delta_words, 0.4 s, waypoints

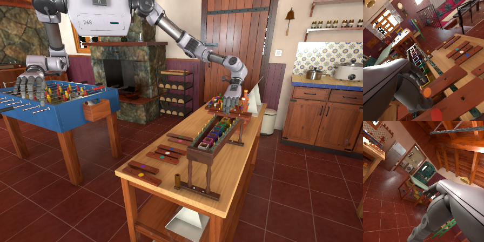R -553 205 719, 16 87 -47, 41 -49 -77, 96, tips 15 -12 123, 26 105 124, 5 106 125, -16 106 122, -40 102 103. L 244 339 967, 0 100 -1, 48 1 88, 41, tips 15 -17 124, 23 -73 126, 5 -73 125, -12 -43 56, -28 -40 50. Base. Camera 574, 0 38 92, 100 1 0

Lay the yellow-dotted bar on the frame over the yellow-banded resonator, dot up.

R left 1t500500500r500500500 L left 49 up 28 near 16 tipaway 0 close 1t500498500i500499500m500499500r500503509l500502506 B500500500
